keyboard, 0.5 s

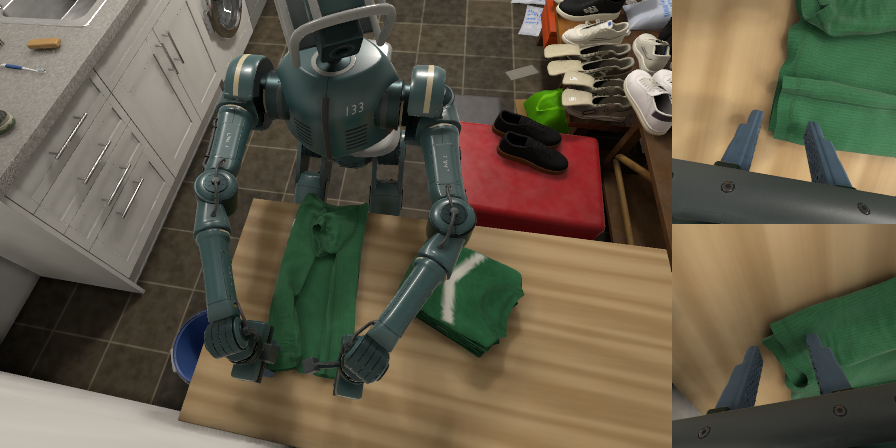R -213 886 155, 16 99 -2, 18 -1 98, 45. L -59 883 130, -27 96 5, 17 0 99, 42. Base. Camera 1738, -7 87 48, 100 8 0

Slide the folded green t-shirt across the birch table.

R> f3 s1 L> f3 s1
